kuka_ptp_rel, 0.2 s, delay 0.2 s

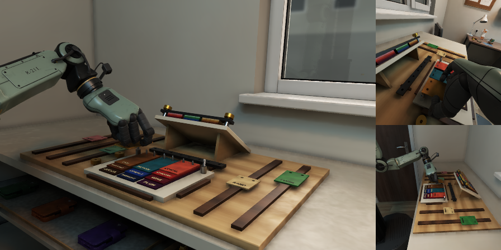R joints 2 1 107 -42 -96 104, 521 -163 70, 35 -11 -93, -31 -95 0, 29, tips 22 23 130, 22 89 131, 8 54 78, -14 51 69. Torso joints 700. Camera -167 -533 277, 93 31 -20, 32 -95 3

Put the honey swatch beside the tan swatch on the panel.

PTP_REL {A1 0.69, A2 0.07, A3 -0.33, A4 0.18, A5 0.63, A6 -0.33}
GRIP(13.7)
